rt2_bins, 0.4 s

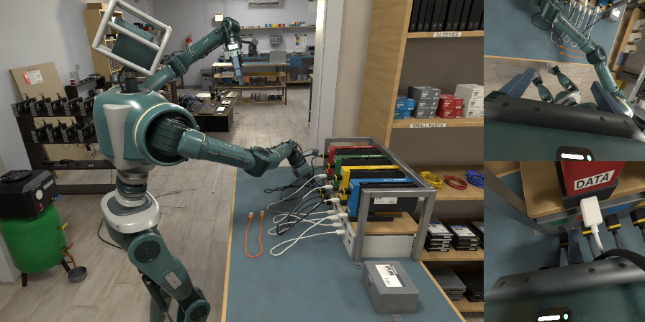R 689 -203 877, 48 -35 -81, -58 -82 1, 17. L 453 10 1329, -9 -43 -90, -58 -71 40, 110. Base. Camera -246 -1049 1514, 51 77 -39, 83 -56 -3

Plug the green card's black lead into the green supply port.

0 134 124 128 128 128 128 255 128 128 128 128 128 128 0 128 128 128
